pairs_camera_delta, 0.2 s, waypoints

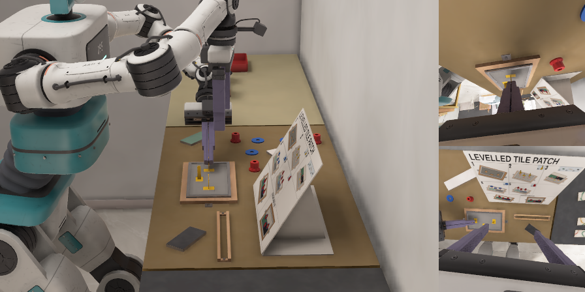R 6 -73 1656, 1 92 39, -9 39 -92, 128. L -28 34 1934, 2 87 -49, 100 -2 0, 1. Base. Camera 822, -1 -92 -39

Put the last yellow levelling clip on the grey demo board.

R: position x=+0 y=+0 z=+0 | L: position x=+0 y=+0 z=+0 rotation rx=+0.0 ry=+0.0 rz=-0.1 grip=+14 | base forward=+0 left=+0 turn_left=+0.0
